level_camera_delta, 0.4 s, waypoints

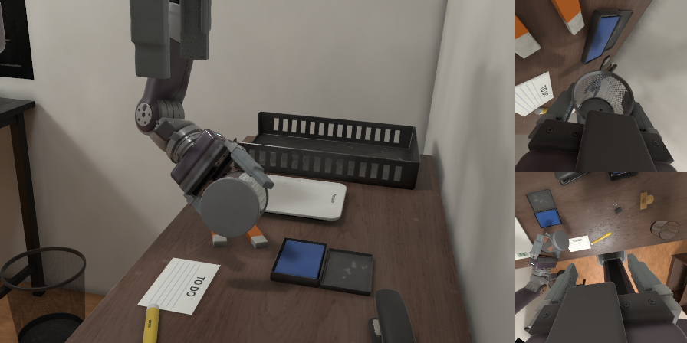R -73 81 502, 0 100 0, -23 0 -97, 94. L -8 328 708, 65 40 -65, 59 -80 9, 83. Camera 428, 1 36 93, 100 -4 0

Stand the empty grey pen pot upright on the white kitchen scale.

R500500500500500500500 L524489554538508467490
